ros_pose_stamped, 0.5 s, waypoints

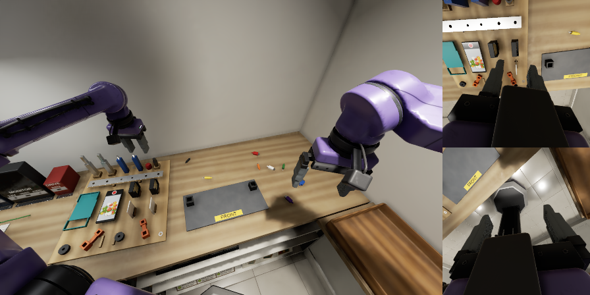R 394 -157 357, 0 0 -100, 0 -100 0, 94. L 475 417 274, 8 2 -100, 18 -98 0, 44. Base. Camera 130 20 683, 71 17 -69, 23 -97 0
right_pose: {position: {x: 0.3939, y: -0.1566, z: 0.3574}, orientation: {x: -1.000, y: 0.000, z: 0.000, w: 0.001}}
right_gripper: {position: 0.0940}
left_pose: {position: {x: 0.4750, y: 0.4170, z: 0.2738}, orientation: {x: -0.995, y: -0.093, z: -0.039, w: 0.004}}
left_gripper: {position: 0.0439}
base: {forward: 0.0000, left: 0.0000, turn_left: 0.000}

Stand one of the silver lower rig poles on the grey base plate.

right_pose: {position: {x: 0.3939, y: -0.1569, z: 0.3572}, orientation: {x: -1.000, y: 0.000, z: 0.000, w: 0.000}}
left_pose: {position: {x: 0.4928, y: 0.6150, z: 0.2095}, orientation: {x: -0.982, y: -0.176, z: -0.071, w: 0.017}}
base: {forward: 0.0000, left: 0.0000, turn_left: 0.001}
